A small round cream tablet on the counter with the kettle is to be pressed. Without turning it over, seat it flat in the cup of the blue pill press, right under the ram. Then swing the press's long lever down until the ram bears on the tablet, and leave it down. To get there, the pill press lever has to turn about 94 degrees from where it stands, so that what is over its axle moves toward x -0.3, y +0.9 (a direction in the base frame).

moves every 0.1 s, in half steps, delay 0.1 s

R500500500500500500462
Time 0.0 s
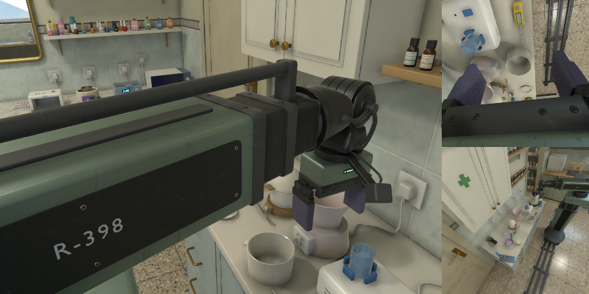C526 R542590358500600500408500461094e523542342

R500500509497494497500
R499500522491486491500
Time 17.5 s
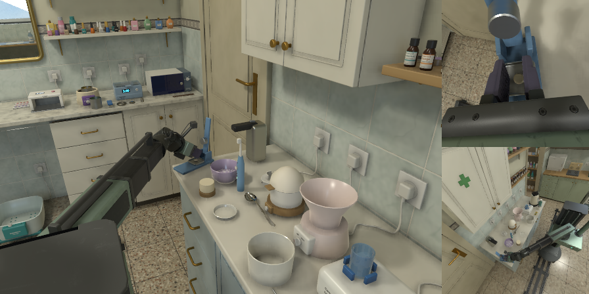C526 R471656558558561555569500427021e439627507

R500446500e497458497
R500448500e499458498
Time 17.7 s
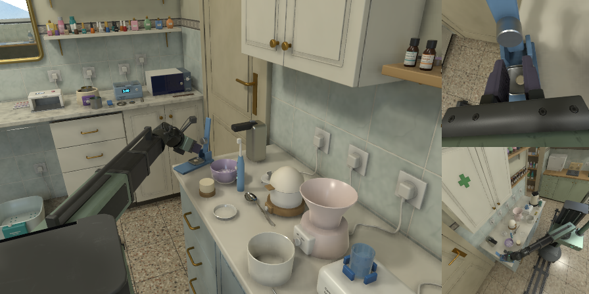C526 R471650558558560555569500427021e438622507

R500448500e499458498
R500450500e500458500
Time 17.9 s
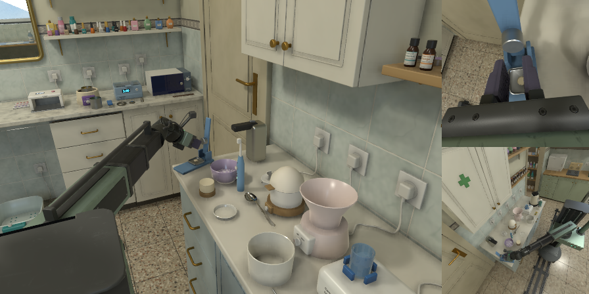C526 R471645558558559555569500427021e438617507

R500448500e500458500
R500450500e500458500
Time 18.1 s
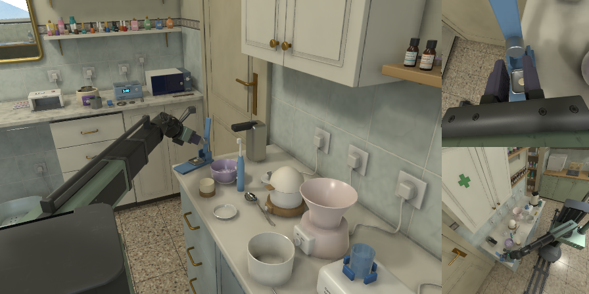C526 R471640558558559555569500427021e438612507

R500450500e500458500
R500452500e501458502
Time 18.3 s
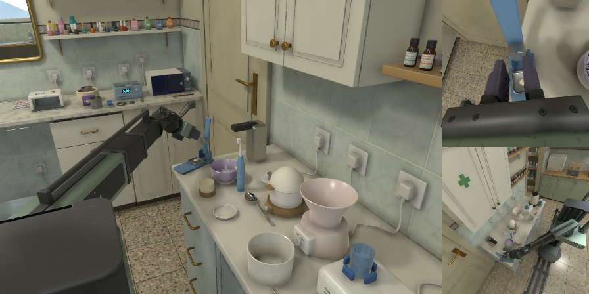C526 R471635558558559555569500427021e438607507

R500450500e500458500
R500450500e500458500
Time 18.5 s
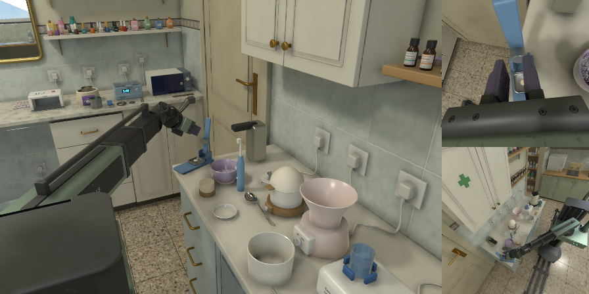C526 R471630558558560555569500427021e438602507

R500450500e500458500
R500452500e501458502
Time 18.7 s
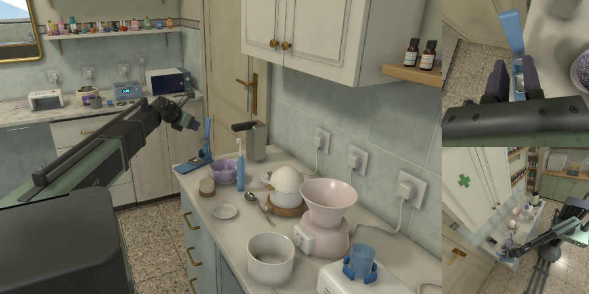C526 R471625558558559555569500427021e438597507

R500458500e502458504
R500468500e503462503
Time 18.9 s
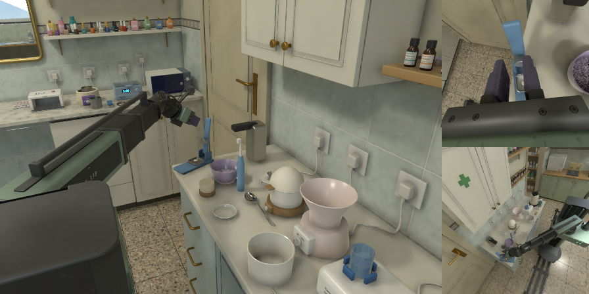C526 R471620558558560555569500427021e438592507

R503482501498500501500e502478504
hold
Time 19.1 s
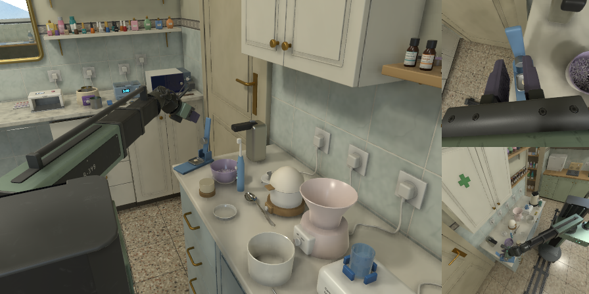C526 R471617558558561555569500427021e438588507

R500500500
hold
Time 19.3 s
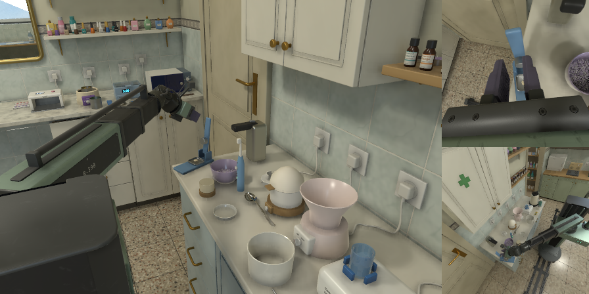C526 R472617558558561554569500427021e439587507

hold
hold
R508504507504508509534
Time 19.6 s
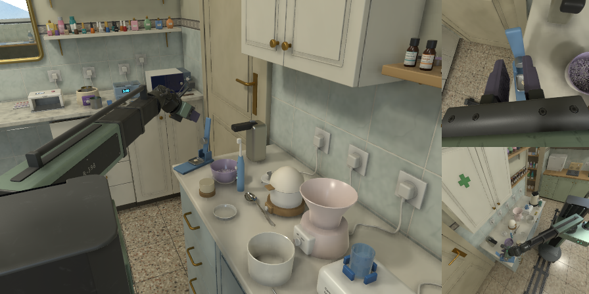C526 R472617558558561555569500427021e439587507

R516508515511518519500
R523514522516526530500
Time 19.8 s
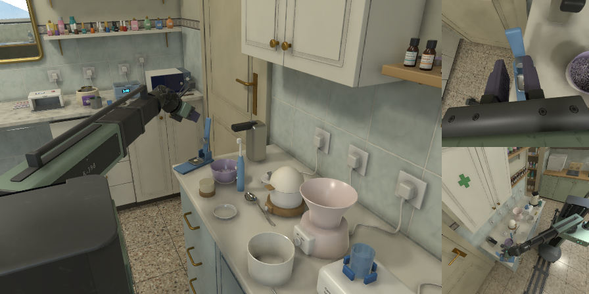C526 R472617559557562554567503426021e439587508

R527516525519534537500
R528518527520538539500
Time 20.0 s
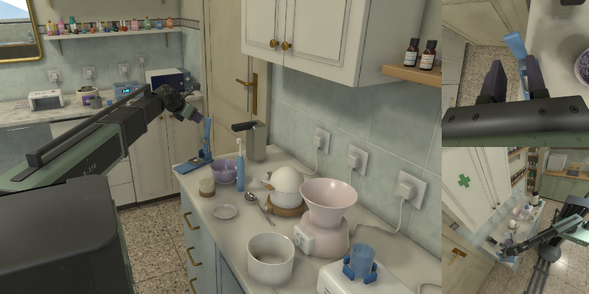C526 R475618561556565552558515420036e442587511

R527520525520538539500
R524522524517540538500
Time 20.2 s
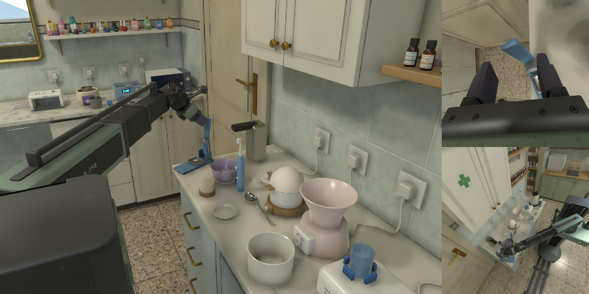C526 R478620564553569549542529414055e446587516

R522522521514542540500
R518524516511542539500
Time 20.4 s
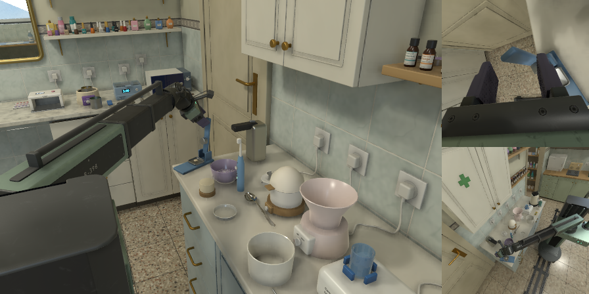C526 R481623568549575546518542411055e452587522

R512524512507542539500
R509526509503542540500
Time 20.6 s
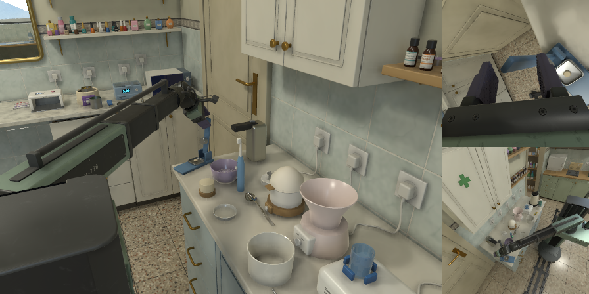C526 R483625569545579542502546411055e454587524

R508528507497542541500
R505526502492542541500
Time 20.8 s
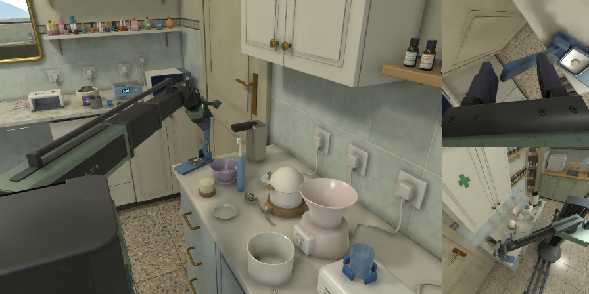C526 R484628570539584537480546414055e458587528

R500524500489542538500
R497522497484540538500
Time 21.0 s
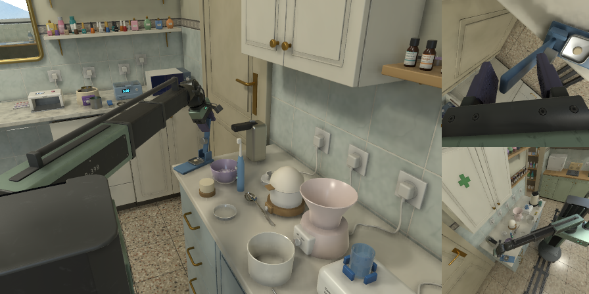C526 R484631570530591528459539418055e462587533

R496520495480536538500
R496516495473528537500
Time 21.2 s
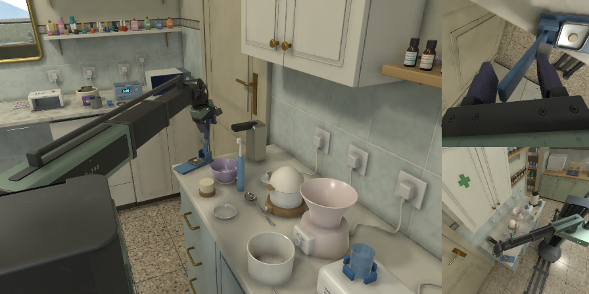C526 R484633570520596519441528424055e466587537

R494510496469516534500
R494502496475506527500
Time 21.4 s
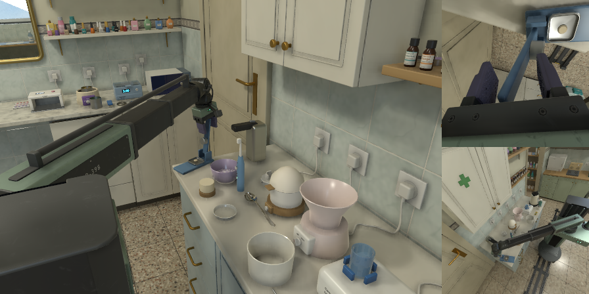C526 R483635570508599508430511429055e471587542

R498498496484502518500
R499498498491500509500
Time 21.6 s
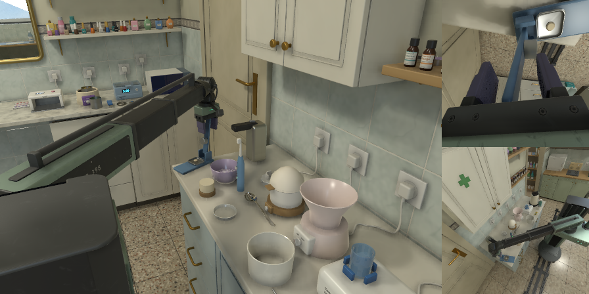C526 R483636569498600498427497431055e475587547

R498500501497500503500
hold
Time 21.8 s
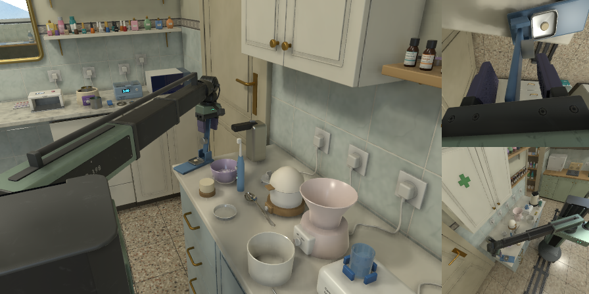C526 R483635569494600494427491432055e477587548

hold
R502500499500500500460
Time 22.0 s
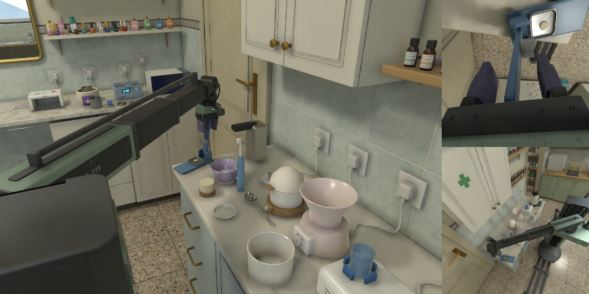C526 R482635569493600494427491432055e477587548

R500500500500500500460
R500500500500500500460
hold
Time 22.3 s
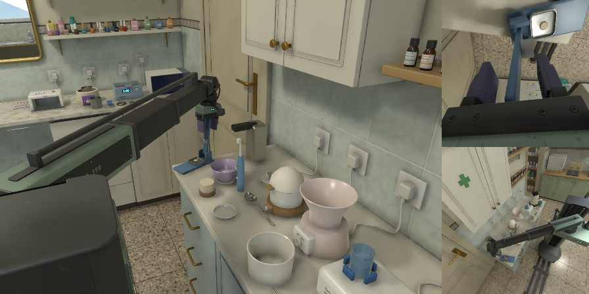C526 R483635569493600494427491432055e477587548

hold
R500500500500500500460
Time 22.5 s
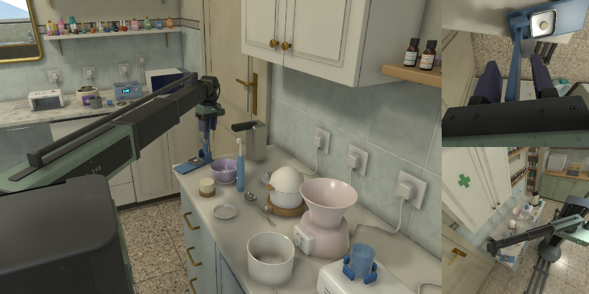C526 R483635569493600494427491432035e477587548

R500500500500500500472
hold
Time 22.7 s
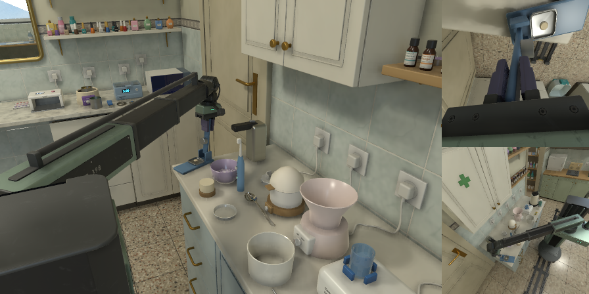C526 R483635569493600494427491432015e477587548

hold
hold
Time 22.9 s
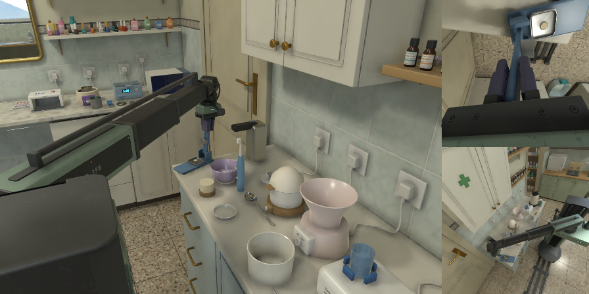C526 R483635569493600494427491432014e477587548

R500502500501500497500
R501502502507500492500
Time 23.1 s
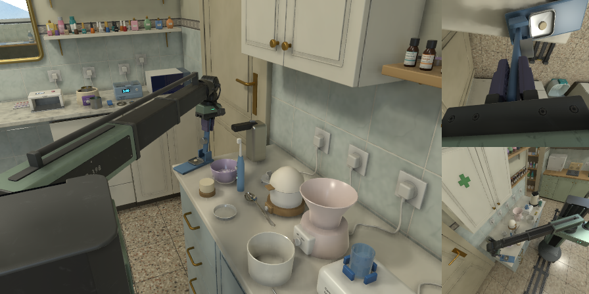C526 R482635569492599493427489432012e478587549

R501502502513500485500
R501502502516500482500
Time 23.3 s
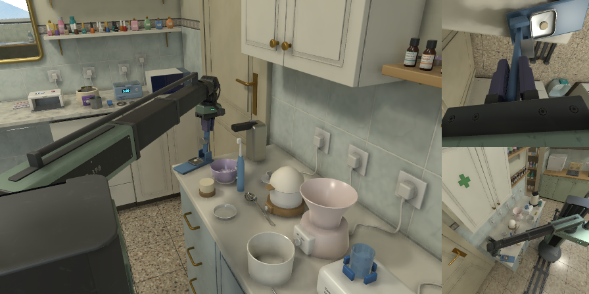C526 R483635569494600495427492432014e477587548

R501502502520500480500
R501500502521498478500
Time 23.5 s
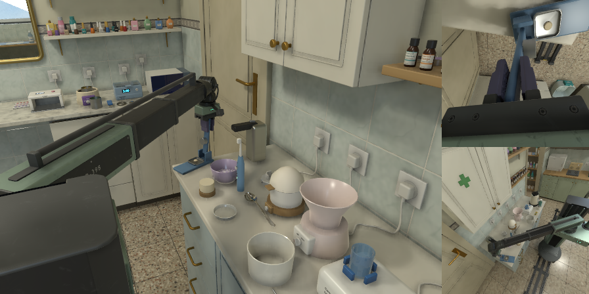C526 R483635569498600499427498432017e475587547

R500498500521500478500
R499494498521500478500
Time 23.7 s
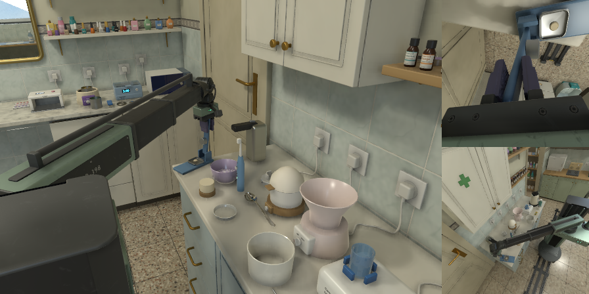C526 R483635569505600505427507432021e473587544

R497492497521500478500
R497490497521500478500
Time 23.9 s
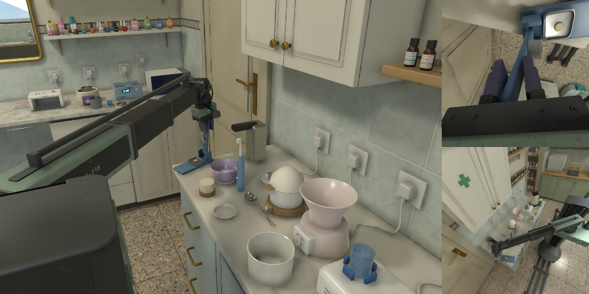C526 R482635569511599510428515432024e470587541

R497488499521500478500
R497486499521500478500
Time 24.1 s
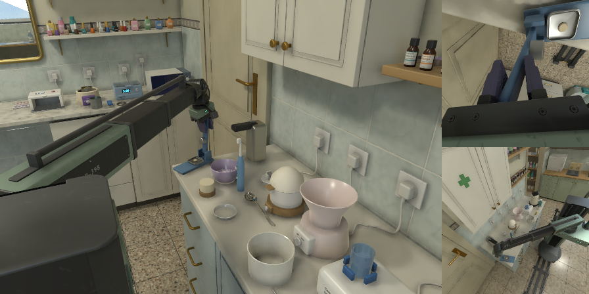C526 R482634568516597515429522433026e467587538

R500484500521500478500
R501484502521500479500
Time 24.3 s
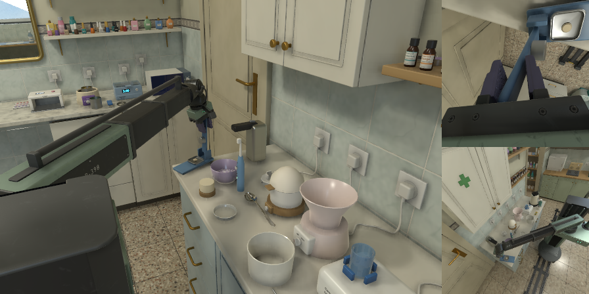C526 R481633568522596520430530435029e464587535

R503484503518500481500
R503488503513500485500
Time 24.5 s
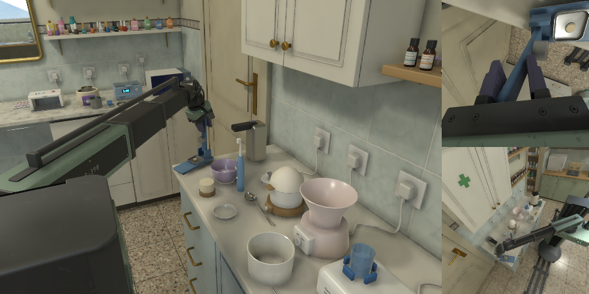C526 R481632567526594524432535436031e461587532

R504490505
hold
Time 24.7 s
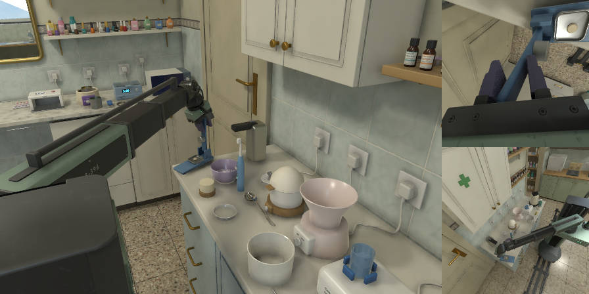C526 R481632567527593526432537437032e460587531

hold
R504496505
R504504505e491512489
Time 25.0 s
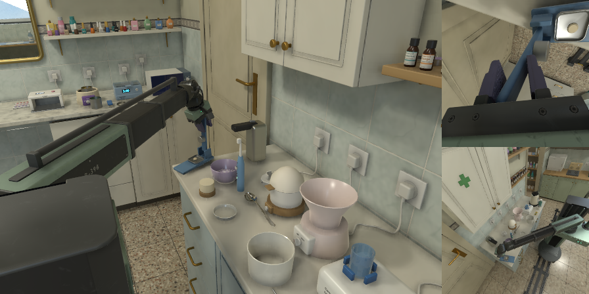C526 R481632567527593526432538437032e460587531

R503512503e491520489
R503512501e491518489
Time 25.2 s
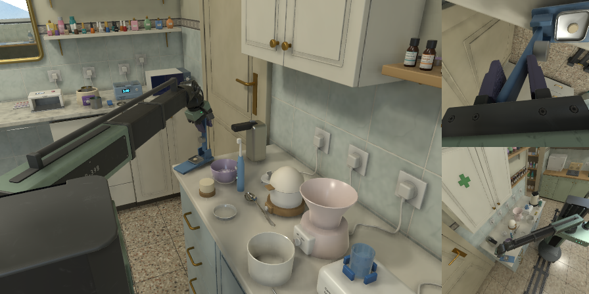C526 R481633568527593526433538437032e460588531

hold
R501496502
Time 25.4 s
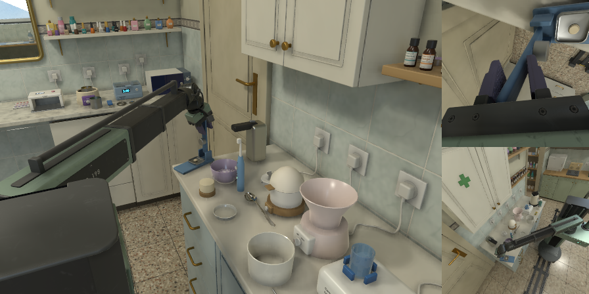C526 R481635568528592527433539437032e460590531

hold
hold
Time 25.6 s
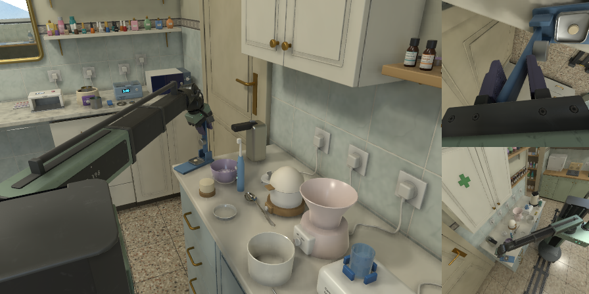C526 R481635567528592527433539437031e460590531

R500490500510500489500
R497486497513500485500
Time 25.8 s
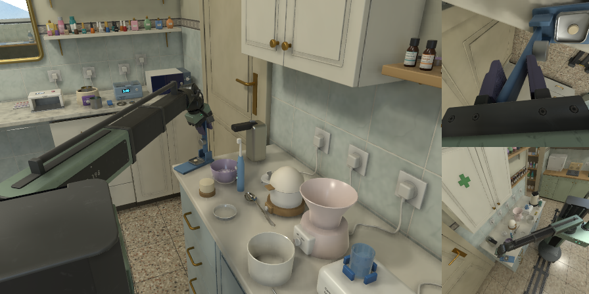C526 R481635567528592527433539437031e460590531

R494484496517500484500
R494482496516498482500
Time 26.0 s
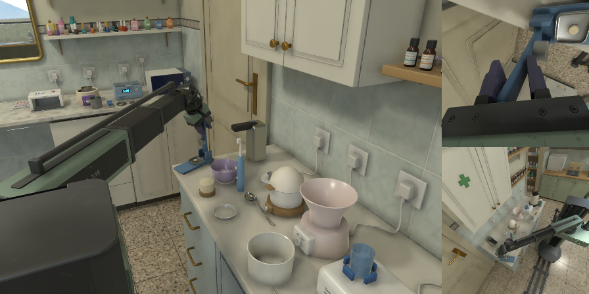C526 R480634567531590529434543438031e458590529

R494482496516500482500
R498484496515500484500
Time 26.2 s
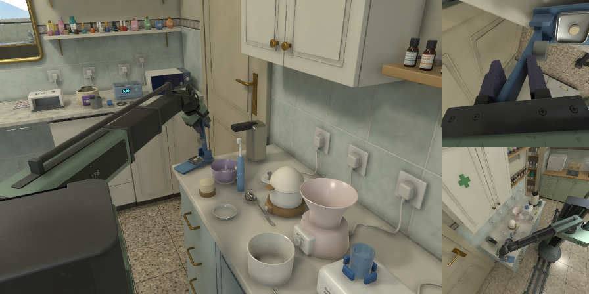C526 R479633566534588533436548440031e456590526

R502488499
R503490503
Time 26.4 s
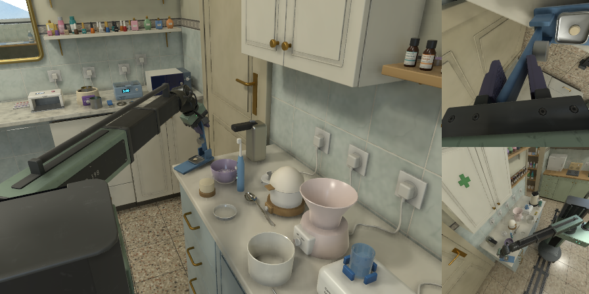C526 R478632565537586535437551441032e454590524

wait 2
R504494505
R504502505e493510494
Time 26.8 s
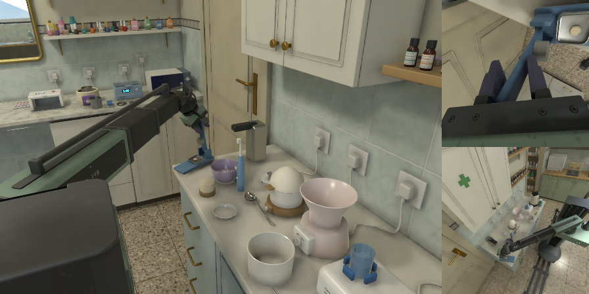C526 R478632565537586535437551441032e454591524

R503510503e493518494
R501506502e492514493
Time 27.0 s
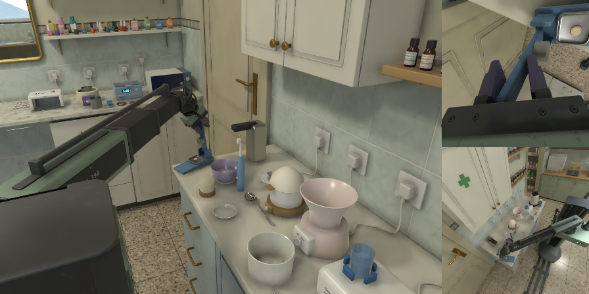C526 R479633565537586535438551441032e454591524

hold
hold
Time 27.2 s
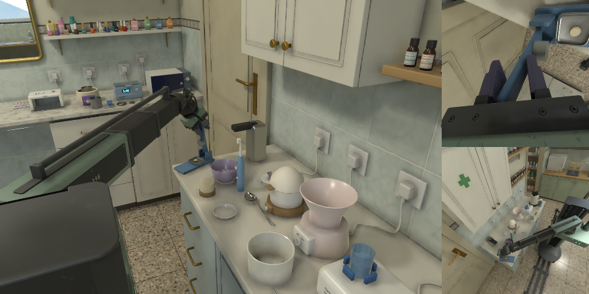C526 R479635565537586535438551441031e454593524

hold
R499488498510500489500
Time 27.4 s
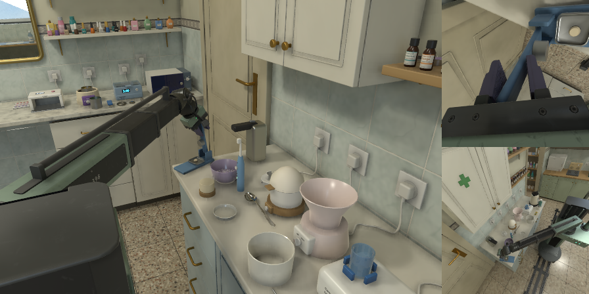C526 R479635565537586535438551441031e454593524

R496482495513500485500
R493480494515500484500
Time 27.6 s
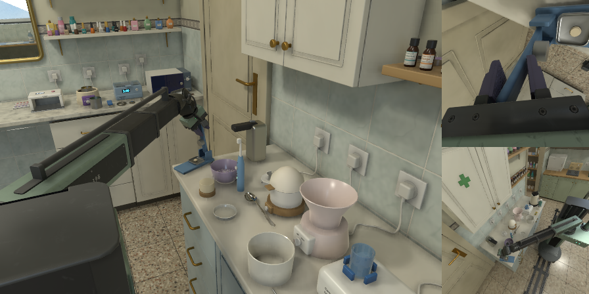C526 R478634565539584537439554442031e453593523

R496480495515500484500
R497484499
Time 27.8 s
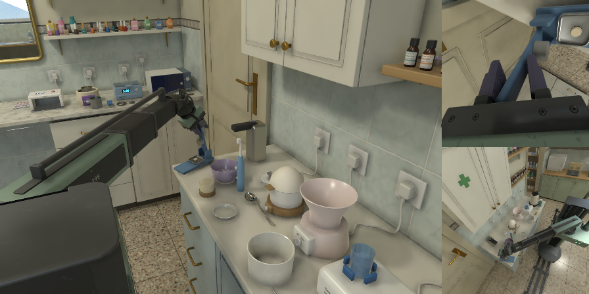C526 R477633564542581540441558444032e451593521

hold
hold
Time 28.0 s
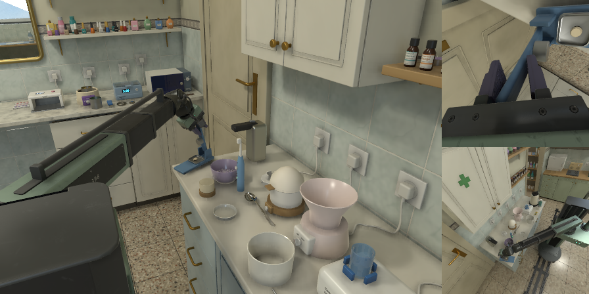C526 R477632564543580541441559445032e449593519

R503490503
R503496503e494506492
R503506503e495514494
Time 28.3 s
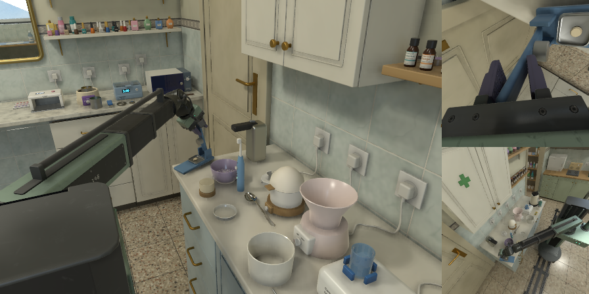C526 R477632564543580541441559445032e450593519

R503510503e494518492
hold
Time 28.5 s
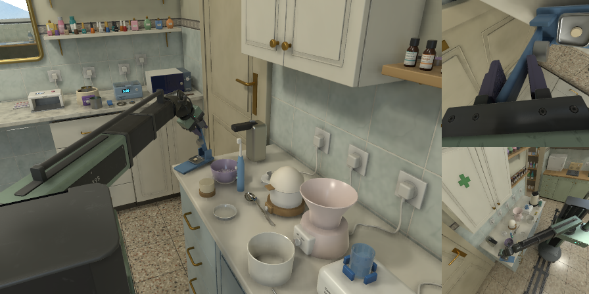C526 R477634564543580541442560445032e450595519

hold
hold
